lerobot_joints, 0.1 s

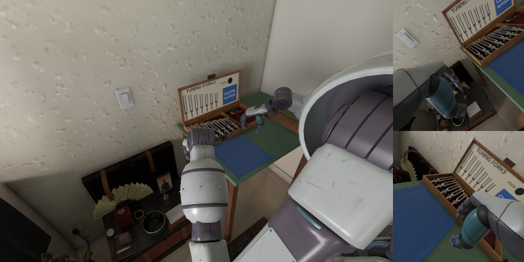R joints 28 39 -26 125 25 -73 23, 580 -174 88, 4 -1 -100, 95 32 4, 52, tips 22 20 153, 30 93 155, 6 93 154. L joints 18 33 -10 131 22 -84 24, 543 237 113, 0 -1 -100, -100 10 0, 51, tips 22 -21 153, 30 -93 155, 6 -93 154. Torso joints 510. Base. Camera 23 537 748, 67 -41 -61, -56 -83 -5
{"right_j1.pos": 28.0, "right_j2.pos": 39.3, "right_j3.pos": -26.5, "right_j4.pos": 124.5, "right_j5.pos": 25.4, "right_j6.pos": -73.1, "right_j7.pos": 23.4, "right_grip.pos": 44, "right_thumb_x.pos": 21.6, "right_thumb_y.pos": 20.2, "right_thumb_z.pos": 153.5, "right_index_x.pos": 29.6, "right_index_y.pos": 92.6, "right_index_z.pos": 154.6, "right_middle_x.pos": 5.7, "right_middle_y.pos": 93.0, "right_middle_z.pos": 154.4, "left_j1.pos": 18.1, "left_j2.pos": 33.2, "left_j3.pos": -10.4, "left_j4.pos": 130.9, "left_j5.pos": 21.8, "left_j6.pos": -84.0, "left_j7.pos": 23.9, "left_grip.pos": 43, "left_thumb_x.pos": 21.7, "left_thumb_y.pos": -21.3, "left_thumb_z.pos": 153.3, "left_index_x.pos": 29.6, "left_index_y.pos": -93.0, "left_index_z.pos": 154.9, "left_middle_x.pos": 5.9, "left_middle_y.pos": -92.7, "left_middle_z.pos": 154.5, "t1.pos": 509.9, "forward.pos": 0.0, "left.pos": 0.0, "turn_left.pos": 0.0}

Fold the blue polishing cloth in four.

{"right_j1.pos": 25.9, "right_j2.pos": 37.3, "right_j3.pos": -26.5, "right_j4.pos": 127.2, "right_j5.pos": 20.5, "right_j6.pos": -77.0, "right_j7.pos": 28.7, "right_grip.pos": 40, "right_thumb_x.pos": 21.5, "right_thumb_y.pos": 21.3, "right_thumb_z.pos": 153.4, "right_index_x.pos": 29.6, "right_index_y.pos": 91.6, "right_index_z.pos": 154.6, "right_middle_x.pos": 5.7, "right_middle_y.pos": 92.0, "right_middle_z.pos": 154.4, "left_j1.pos": 20.2, "left_j2.pos": 29.3, "left_j3.pos": -16.4, "left_j4.pos": 131.1, "left_j5.pos": 16.4, "left_j6.pos": -86.0, "left_j7.pos": 25.4, "left_grip.pos": 40, "left_thumb_x.pos": 20.7, "left_thumb_y.pos": -21.3, "left_thumb_z.pos": 153.2, "left_index_x.pos": 29.6, "left_index_y.pos": -92.1, "left_index_z.pos": 154.9, "left_middle_x.pos": 5.9, "left_middle_y.pos": -91.7, "left_middle_z.pos": 154.5, "t1.pos": 509.9, "forward.pos": 0.0, "left.pos": 0.0, "turn_left.pos": 0.0}
